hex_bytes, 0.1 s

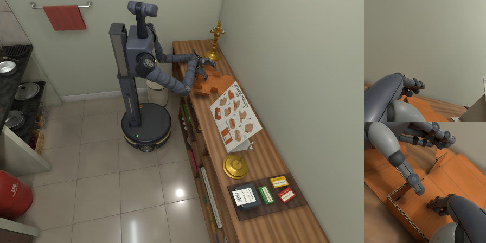R 228 1162 1368, -16 99 5, 99 15 6, 74, tips 21 22 126, 21 110 122, 3 112 121, -13 111 120, -28 108 100. L 313 1096 1432, 15 15 -98, -91 40 -8, 96, tips 18 6 124, 21 -105 125, 4 -105 125, -12 -106 121, -28 -103 103. Base. Camera 1186, 6 80 60, 100 -7 0

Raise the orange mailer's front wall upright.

80080080080080080075D8008008008008008008008008008008008008008008008008008008008008000137FE80E800800800800800800800800800800800800800800800800
